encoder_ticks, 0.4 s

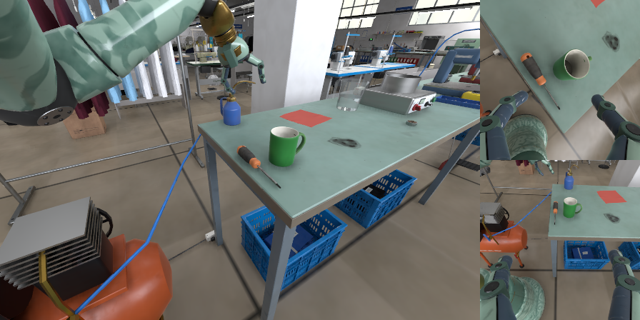R joints 46 43 -31 118 101 -73 52, 349 -42 1184, 3 86 -51, 100 3 9, 83, tips 0 -50 96, 0 49 97. L joints -24 49 45 123 52 -85 146, 296 434 1081, 53 17 -83, 73 -58 35, 57, tips 0 34 96, 0 -34 97. Torso joints 510. Camera 75 78 1159, 42 73 -54, 87 -50 0
2568,2537,1697,3391,3202,1217,2641,83,0,-50,96,0,49,97,1780,2601,2555,3445,2636,1076,3704,57,0,34,96,0,-34,97,510

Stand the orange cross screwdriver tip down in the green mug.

2567,2538,1697,3391,3202,1218,2640,83,0,-49,96,0,49,97,1921,2569,2367,3269,2488,1042,3864,58,0,34,96,0,-35,96,510
